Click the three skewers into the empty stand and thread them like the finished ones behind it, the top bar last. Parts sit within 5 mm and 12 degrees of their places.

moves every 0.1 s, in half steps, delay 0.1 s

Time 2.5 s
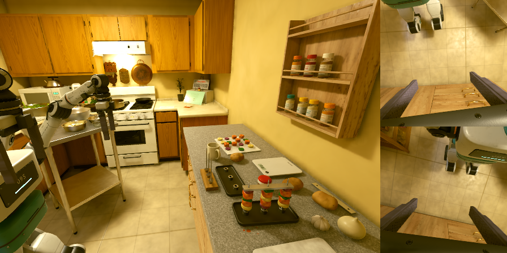C520 R374574364499600500478500598128e332542312 L395583455500600500478500598128e330551467

hold
R500496500 L500496500
R500488500e500488500 L500488500e500488500
R500478500e500474498 L500476500e498474502
R500466500e500464498 L500466500e498462502
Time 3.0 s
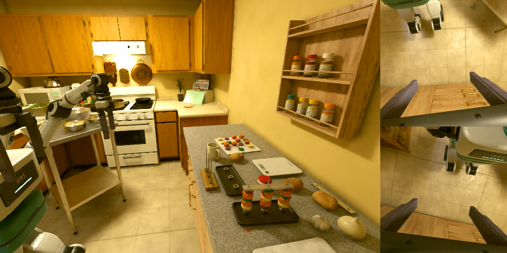C520 R374571364499600500478500598128e332539313 L395580455500600500479500598128e330548466

R500456500e500460502 L500456500e502460498
R500448500e500456508 L500448500e502458482
R500452500e500458504 L500452500e502458486
R500456500e498458502 L500456498e500458494
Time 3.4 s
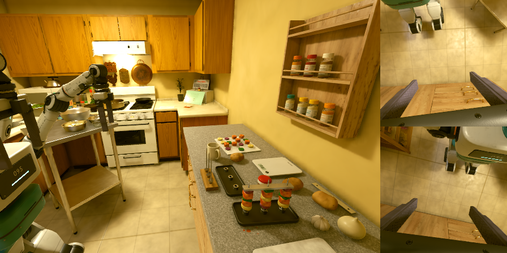C520 R374560364500600500478500598128e332530313 L395569455500600500479500598128e330539464

R500460500e498458500 L500460500e500458498
R500460500e498458500 L500460500e498458498
R500460500e498458500 L500458500e498458498
R500458500e500458500 L500458500e500458500
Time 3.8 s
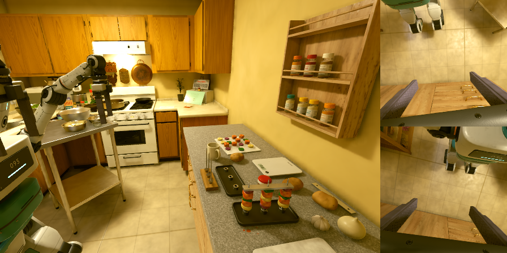C520 R374552364499600499478500598128e332523314 L395561455500600500479500598128e330532464

R500460500e502460498 L500460500e500460502
R500460500e500460498 L500462502e500460502
R500462500e502460498 L502462500e500460504
R500460500e502460498 L500460500e500460506
